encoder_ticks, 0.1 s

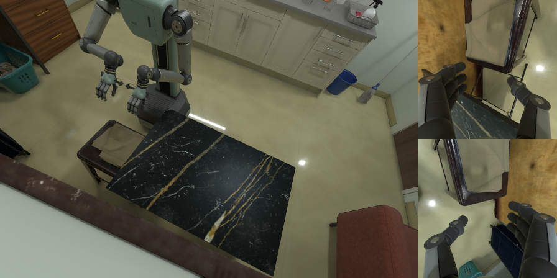R joints 42 20 -76 115 59 -107 17, 523 -28 752, 52 -1 -86, 86 1 52, 75, tips 0 -47 145, 23 46 146, 0 46 147, -23 46 147. L joints 3 13 -18 129 14 -99 8, 519 187 751, 51 0 -86, -86 0 -51, 76, tips 0 47 145, 23 -47 147, 0 -47 147, -23 -47 146. Torso joints 583. Base. Camera 1064 766 1709, -51 -9 -85, -41 90 15
2523,2270,1188,3357,2724,826,2240,75,0,-47,145,23,46,146,0,46,147,-23,46,147,2085,2193,1841,3512,2211,923,2138,76,0,47,145,23,-47,147,0,-47,147,-23,-47,146,583,0,0,2048

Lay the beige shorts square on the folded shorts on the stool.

2538,2288,1153,3383,2717,837,2285,97,0,-60,145,23,58,146,0,58,147,-23,58,147,2064,2213,1830,3536,2212,948,2158,99,0,60,145,23,-58,147,0,-59,147,-23,-59,146,583,0,0,2048
